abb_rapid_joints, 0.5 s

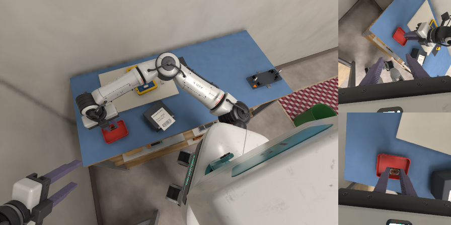R joints 109 14 -109 69 -68 85 -86, 545 -78 936, 0 0 -100, -68 -73 0, 31. L joints 114 40 -84 76 -54 94 -133, 500 141 1130, 1 -50 -86, 2 -86 50, 70. Torso joints 295. Base. Camera 217 52 1675, 11 -37 -92, -94 -33 1
T_ROB_R: MoveAbsJ [109.4,13.8,-108.5,68.5,-67.7,84.9,-86.3], vmax, fine, tool0;
T_ROB_R: g_MoveTo 30.8;
T_ROB_L: MoveAbsJ [113.9,40.4,-83.6,75.9,-54.2,94.0,-133.4], vmax, fine, tool0;
T_ROB_L: g_MoveTo 69.7;
Set_torso [294.8];
Set_base [0.0,0.0,0.0];

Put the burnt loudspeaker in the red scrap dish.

T_ROB_R: MoveAbsJ [109.1,12.6,-108.2,68.1,-67.7,84.6,-85.5], vmax, fine, tool0;
T_ROB_R: g_MoveTo 0.4;
Set_base [-0.1,0.0,0.0];
